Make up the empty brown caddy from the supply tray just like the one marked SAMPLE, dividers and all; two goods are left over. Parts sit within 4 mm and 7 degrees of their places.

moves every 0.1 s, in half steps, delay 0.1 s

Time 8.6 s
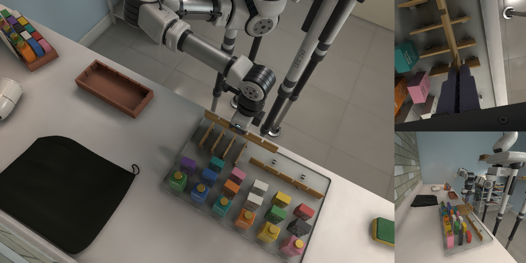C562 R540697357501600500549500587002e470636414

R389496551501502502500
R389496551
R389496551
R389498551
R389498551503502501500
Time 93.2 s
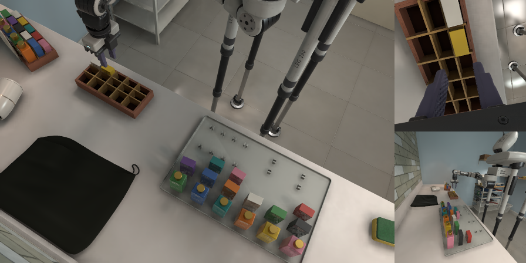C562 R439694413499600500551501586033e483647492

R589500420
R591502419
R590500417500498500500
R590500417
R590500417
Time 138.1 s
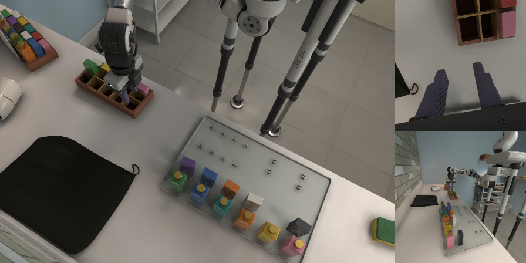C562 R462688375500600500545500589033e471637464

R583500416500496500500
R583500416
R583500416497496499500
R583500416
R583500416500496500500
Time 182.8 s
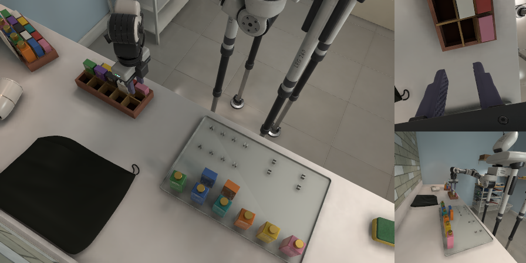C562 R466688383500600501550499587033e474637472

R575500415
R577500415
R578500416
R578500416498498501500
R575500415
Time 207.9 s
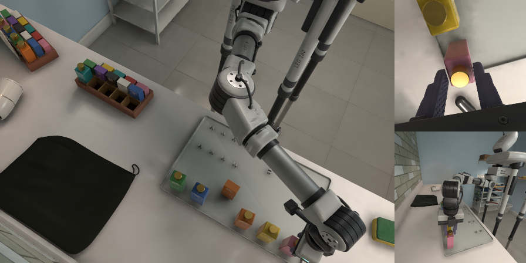C562 R577702277500600500555500583033e527644352

hold
hold
hold
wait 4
R500486500
R500468500
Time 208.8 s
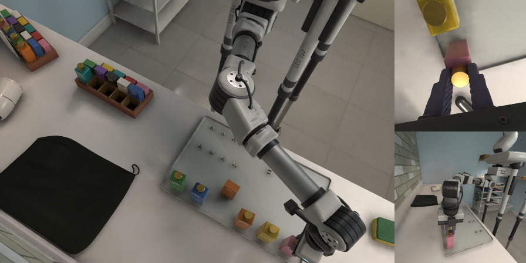C562 R577702276500600500555500583021e527644352

R500438500
R500412500
R496392502
R491388509
R466406529
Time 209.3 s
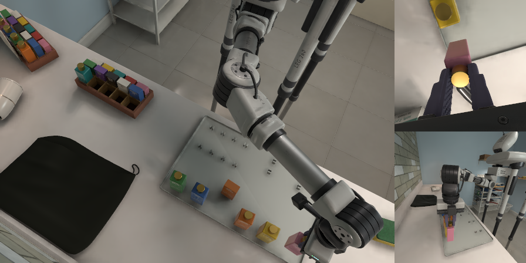C562 R576682277500600500555500583021e530633354

R439434552
R416464569
R411482576502498499500
R407492578
R408494579
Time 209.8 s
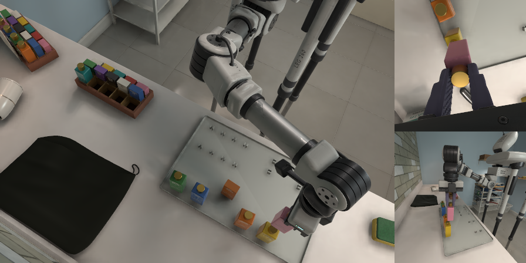C562 R562670289500600500555500584021e512626364

R407496580
R407496580
R406494579502498499500
R407494578
R408494579
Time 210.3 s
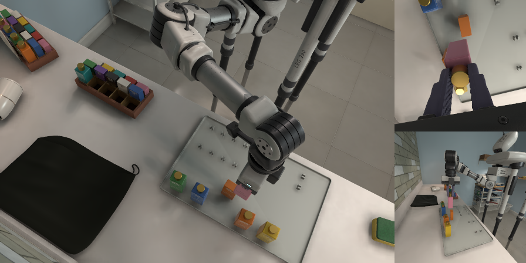C562 R538669309500600500554500584021e490624384

R408494579
R407494580
R407494580500498500500
R408494579
R407494578
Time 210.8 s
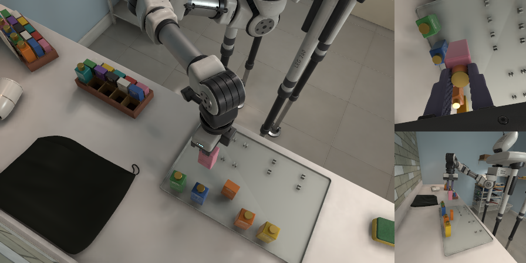C562 R515667329500600500553500585021e475625409

R407494578
R407494578
R408494579
R408494579
R408494579503498501500
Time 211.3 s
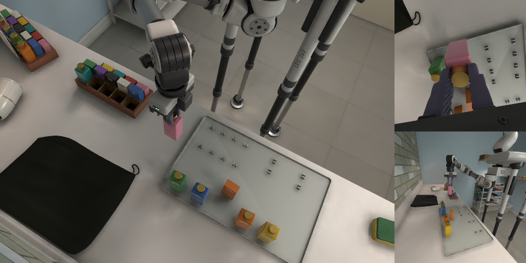C562 R491665348500600500553500585021e469629433

R407492578e511488587
R409492577e518482586
R410492579500500500500e517494579
R410494579
R407494578e517500563
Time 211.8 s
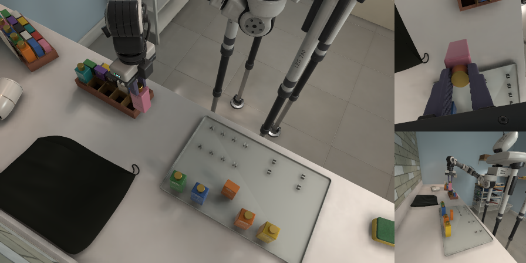C562 R468664368500600500552500586021e471629455

R408494579e523486558
R410492579501498502500e521488550
R410494579
R408496579
R408498579
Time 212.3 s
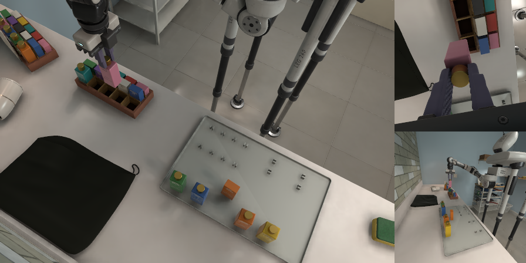C562 R445662388500600500551500586021e475629469

R415504574
R433532558e510498519
R453558540e507502519
R476558519500498500500e503510514
R492542506500498500500
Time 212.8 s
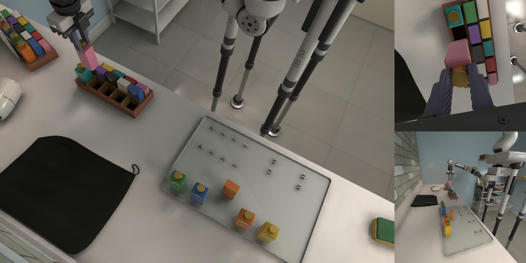C562 R426668404500600500551500586021e477631475

R500520500
hold
hold
R499518498
R499536498
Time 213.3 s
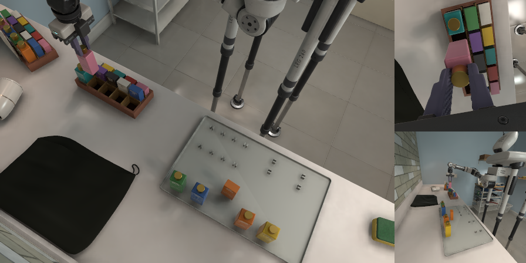C562 R425674405500600500550500587021e477633476

R500554500
R502560499
R502558499
R500548500
R500536500
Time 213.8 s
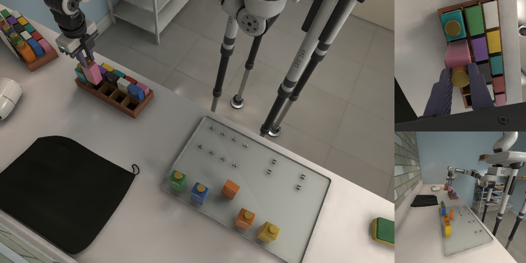C562 R425687404500600500550500586021e476639478

R500528500
R500526500
R500530500
R500534500
R500534500
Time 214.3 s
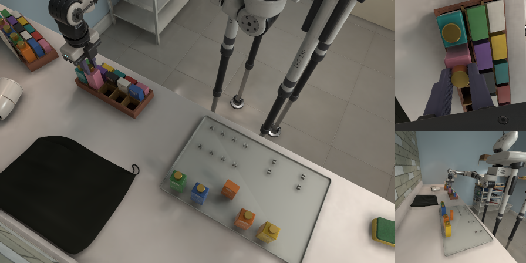C562 R425695405500600500550500586021e476643479

R500530500
R500522500
R500512500
hold
hold
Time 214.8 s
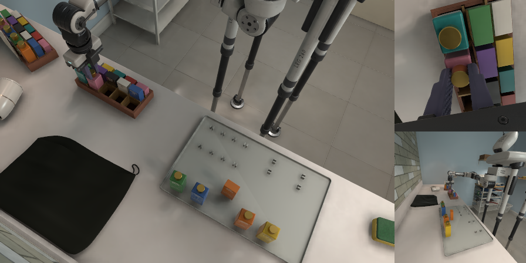C562 R425701404500600500550500586021e475647479

R500502500500500500512
hold
hold
hold
R500500500
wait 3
R500488500
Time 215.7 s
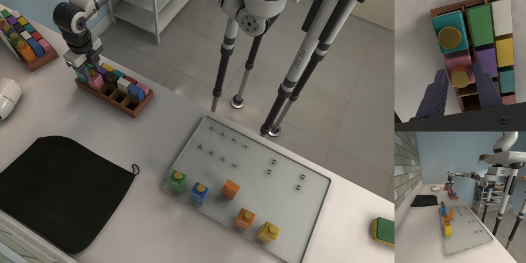C562 R425701404500600500550500586033e475647479

R500470500
R500442500
R506424495
R526422473
R547436448
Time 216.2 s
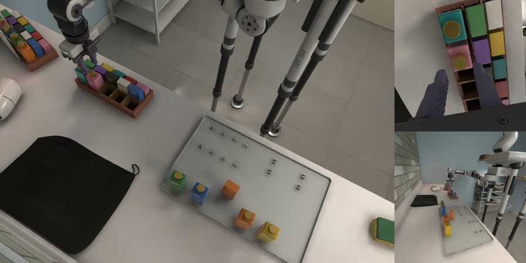C562 R426689404500600500550500586033e476642478

R564462428500498500500
R574486421
R578498416
R580500415
R579500414500498500500
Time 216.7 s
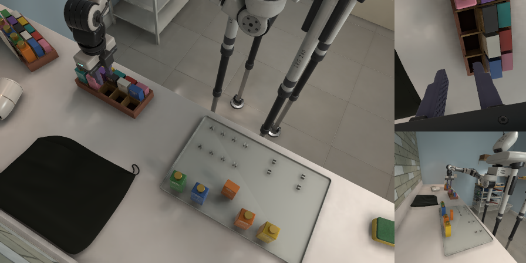C562 R443682385500600500550500587033e474635471

R580500415
R580500415499498498500
R578500416
R577500415
R578500416
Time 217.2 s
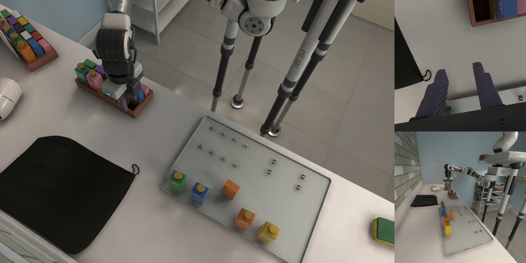C562 R463682364500600501549499587033e470632455

R580500415500498500500
R578500416
R580500415
R578500416497498499500
R580500415
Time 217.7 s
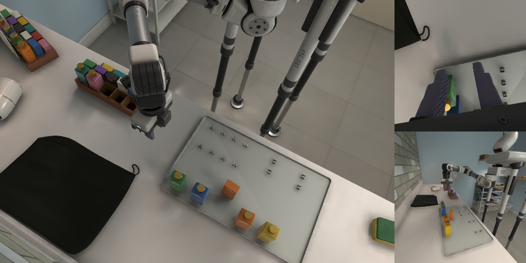C562 R484682343500600501548499588033e469630434

R578500416
R580500415
R578502416500498500500
R576508417
R572516422
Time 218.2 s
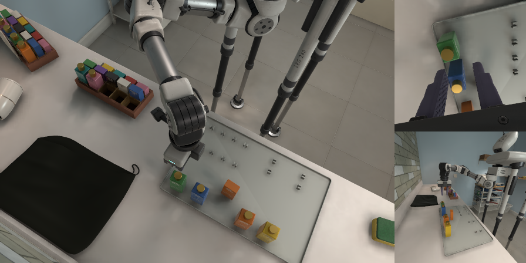C562 R504683322500600501547499588033e474628409

R555540442
R533562465
R512560485
R504542495
R500520500
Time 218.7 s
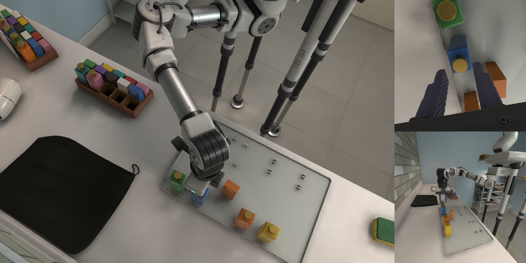C562 R514694311500600501547499588033e479633394

hold
hold
hold
R500508500500502500500
R500520500
R500528500500502500500
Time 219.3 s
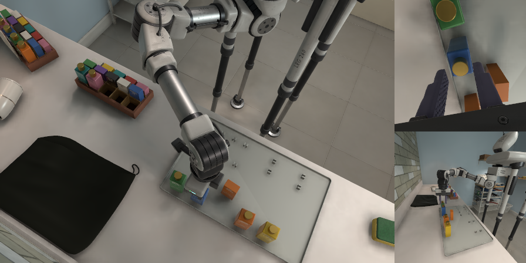C562 R514696311500600500547500588033e478635394

R500528500
R500522500
R500514500
hold
R500502500
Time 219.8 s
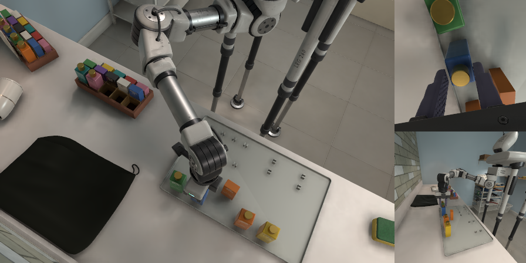C562 R514702311500600500548500588033e478637394

R500500500500500500467
hold
hold
hold
hold
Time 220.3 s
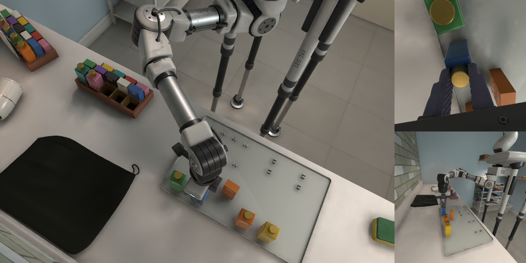C562 R514702311500600500548499588021e478637394

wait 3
R500488500
R500472500
R500442500
R500418500
R498398501
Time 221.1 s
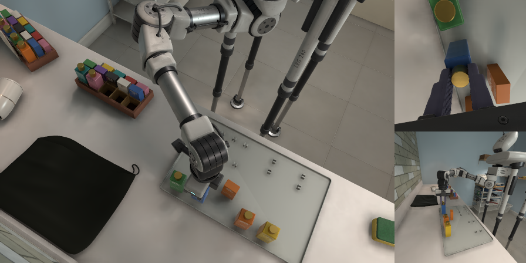C562 R514694311500600500548500588021e478635394

R495392507
R478402527
R456422550
R437452569500502500500
R427476581
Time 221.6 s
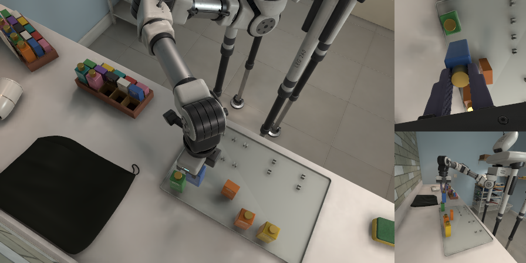C562 R508671318500600500548500588021e479624401

R424488587
R424490587
R425490586
R425490585
R423490585
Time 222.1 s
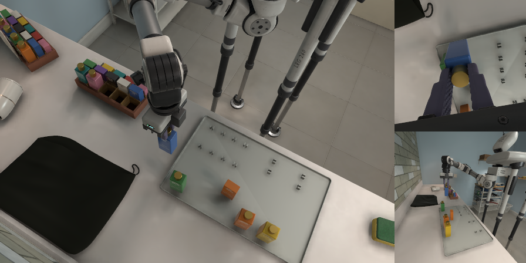C562 R489668339500600500548500588021e472624425

R424490587
R424490587
R424490587
R423490585500502500500e509504579
R424490587
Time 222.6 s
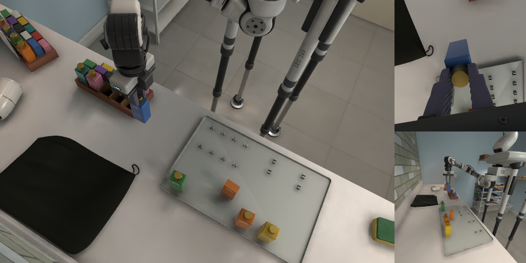C562 R469665361500600500548500588021e470626447

R425488586
R425488586
R423490585
R424492587503502501500
R425496585
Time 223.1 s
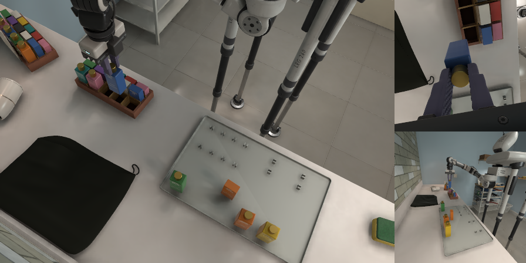C562 R449663383500600499549500587021e474629465

R429504580
R445530563500500500500e518502538
R463554542e517500532
R483554520
R495540507
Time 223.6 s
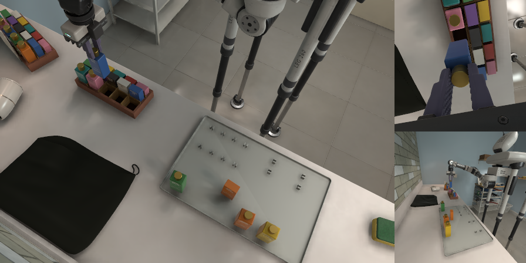C562 R435670398500600500550500587021e477631475

R500520500
hold
hold
R502516499
R500536500
R500554500
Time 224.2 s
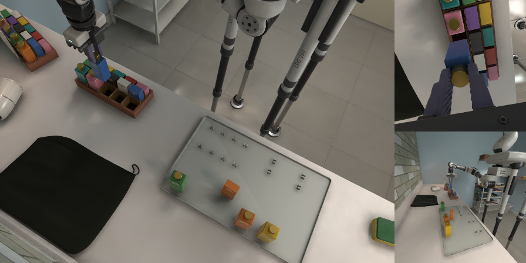C562 R435674399500600500550500587021e477633477

R499560498
R500558500
R500548500
R500536500
R500526500
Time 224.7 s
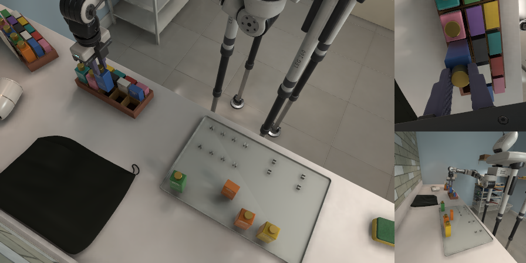C562 R435688399500600500550500587021e476640478

R500526500
R500530500
R500534500
R500534500
R501530502
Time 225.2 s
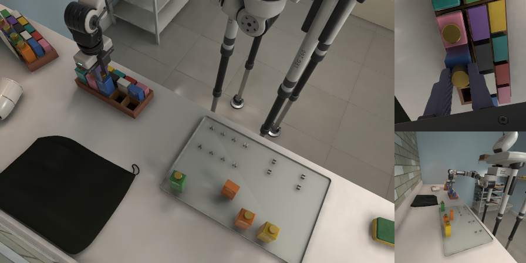C562 R435696398500600500550500587021e476644479

R500522500
R500512500
hold
hold
R500500500500500500512
hold
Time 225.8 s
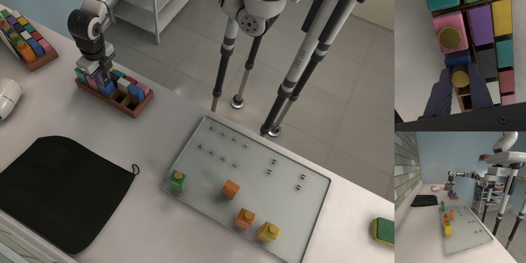C562 R435701399500600500550500587021e475646479

hold
hold
hold
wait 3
R500486500
R500470500
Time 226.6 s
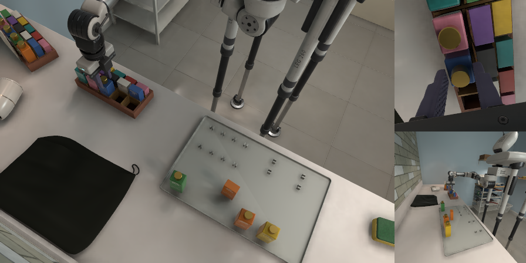C562 R435701398500600500550500587033e475646479

R504440498
R509418491
R527420466500498500500
R548440437
R566470414500496500500
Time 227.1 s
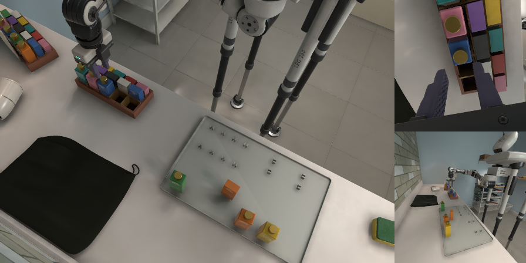C562 R437686396500600500550500587033e476639477

R571488407500496500500
R574500405500494500500
R574500405
R576500404500496500500
R574500405499496498500
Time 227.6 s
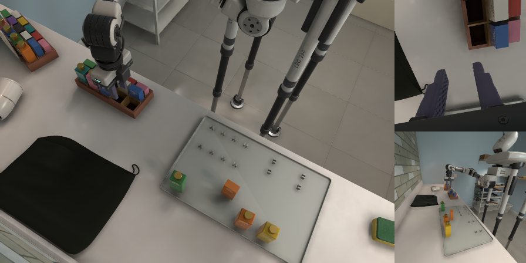C562 R455682373500600500546500589033e471634462

R574500405499494498500
R574500405499494498500
R576500404500494500500
R574502405
R574500405498496501500
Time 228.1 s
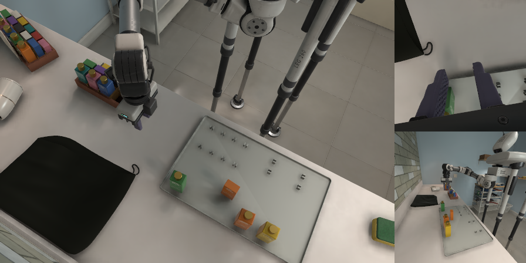C562 R474682349500600501542499591033e468631439

R574500405498496501500
R574504407500494500500
R571514411
R554540431499496498500
R535564455
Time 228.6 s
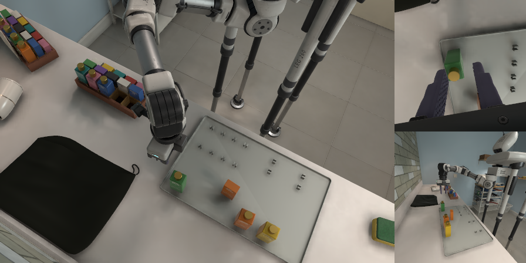C562 R493683326500600501539499592033e472631413

R516562478
R505544493498500501500
R500522500
hold
hold
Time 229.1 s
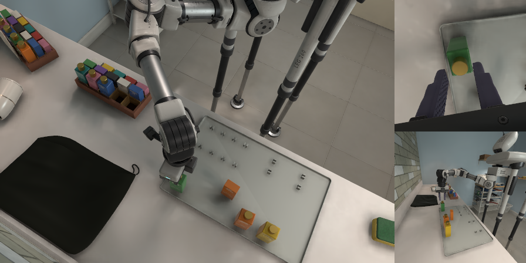C562 R498695320500600501538499592033e472636406

R500510500500502500500
R500520500500504500500
R500528500
R500528500
R500522500
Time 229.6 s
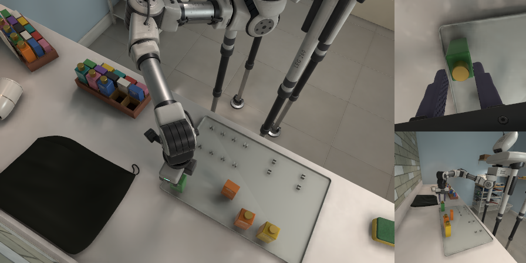C562 R498699320500600501540499592033e472638406

R500514500
hold
R500502500
hold
R500500500500500500467
hold
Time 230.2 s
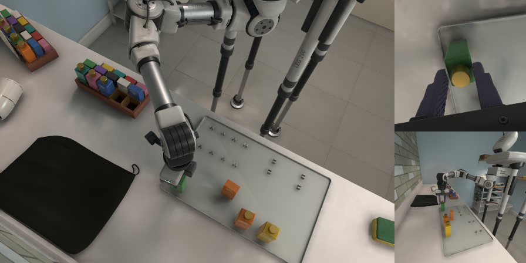C562 R498702320500600500540500592033e472639406

hold
hold
hold
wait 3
R500486500
R498470501
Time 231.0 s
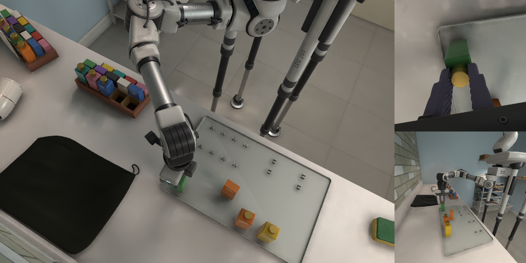C562 R498702320500600500540500592021e472639406

R492442511500502500500
R483422523
R465422550500502500500
R449438572500502500500
R438454589500504500500
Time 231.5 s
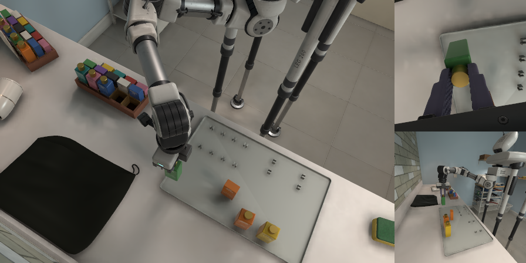C562 R493686326500600500541500591021e472633412

R434462593500504500500
R433464596502504499500
R434464593502504499500
R435464595502504499500
R434464593501504502500
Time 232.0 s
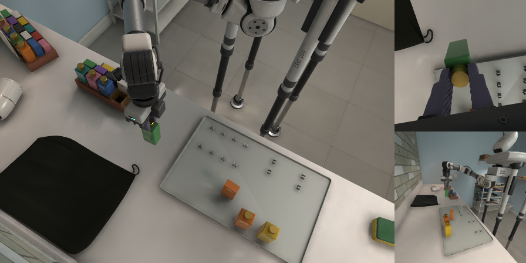C562 R476677350500600500544500590021e469629437

R433466596501504502500
R434464593500504500500
R434464593502506499500
R434466593
R434468593500504500500
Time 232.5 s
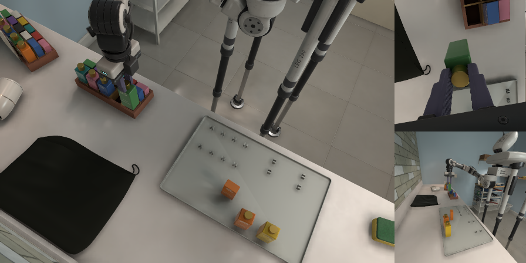C562 R459668374500600500547500588021e472628459

R435476592500504500500
R447506575
R462542553e511520542
R481552528501502502500
R492540511
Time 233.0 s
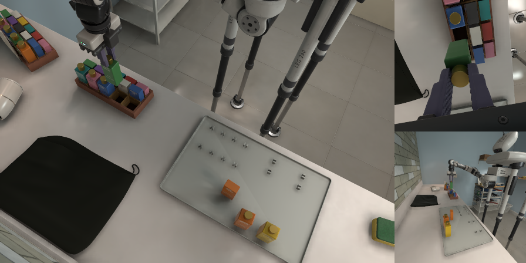C562 R446669392500600500549500587021e477631474

R500520500500500500500
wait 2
R500500500
hold
R500510500
R500524500
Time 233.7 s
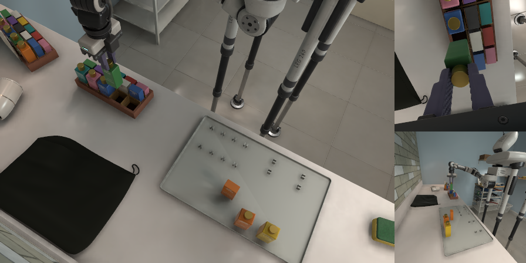C562 R446673392500600500550500587021e477633475

R500544500
R500558500
R500562500
R500554500
R500542500
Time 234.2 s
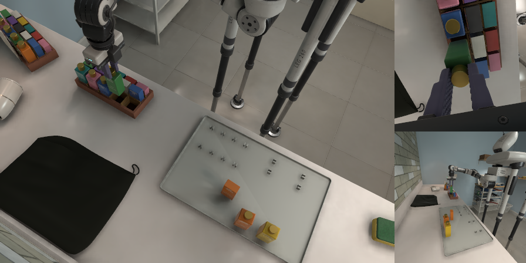C562 R446684392500600500550500587021e476639477

R500530500
R500526500
R501528502
R500532500
R500534500
